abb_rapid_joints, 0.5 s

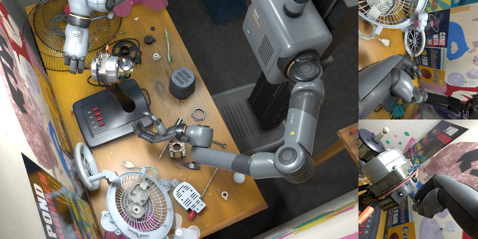R joints 87 39 -47 61 94 -65 -35, 755 -47 399, 30 11 -95, 34 91 22, 1, tips 17 37 123, 24 54 124, 6 54 124, -14 43 56. L joints 78 77 -111 108 -66 -31 -65, 608 114 222, 53 -81 26, -68 -22 70, 44, tips 17 -17 124, 26 -77 125, 6 -78 125, -15 -78 121. Torso joints 594. Base. Camera 675 587 1384, -16 -35 -93, -94 33 4
T_ROB_R: MoveAbsJ [86.5,38.7,-46.9,61.0,94.2,-64.6,-34.9], vmax, fine, tool0;
T_ROB_R: g_MoveTo 0.6;
T_ROB_R: Set_thumb [16.8,36.7,123.1];
T_ROB_R: Set_index [24.1,54.0,124.4];
T_ROB_R: Set_middle [5.6,53.7,124.0];
T_ROB_R: Set_ring [-13.6,43.0,56.4];
T_ROB_L: MoveAbsJ [77.9,76.5,-111.1,108.1,-65.5,-31.2,-64.6], vmax, fine, tool0;
T_ROB_L: g_MoveTo 44.0;
T_ROB_L: Set_thumb [17.0,-17.0,123.5];
T_ROB_L: Set_index [26.3,-76.8,124.6];
T_ROB_L: Set_middle [5.6,-78.2,124.6];
T_ROB_L: Set_ring [-15.3,-77.7,121.3];
Set_torso [593.6];
Set_base [0.0,0.0,0.0];

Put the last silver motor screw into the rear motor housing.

T_ROB_R: MoveAbsJ [86.8,38.5,-46.9,60.6,94.3,-64.8,-34.8], vmax, fine, tool0;
T_ROB_R: g_MoveTo 0.3;
T_ROB_R: Set_thumb [21.2,67.5,108.1];
T_ROB_R: Set_index [23.1,43.6,120.0];
T_ROB_R: Set_middle [5.6,37.0,114.4];
T_ROB_R: Set_ring [-13.5,43.0,56.3];
T_ROB_L: MoveAbsJ [78.8,87.6,-99.5,112.4,-71.3,17.5,-44.5], vmax, fine, tool0;
T_ROB_L: g_MoveTo 44.7;
T_ROB_L: Set_thumb [17.0,-16.0,123.5];
T_ROB_L: Set_index [26.3,-77.8,124.6];
T_ROB_L: Set_middle [5.6,-77.2,124.6];
T_ROB_L: Set_ring [-15.7,-77.3,121.3];
Set_torso [592.2];
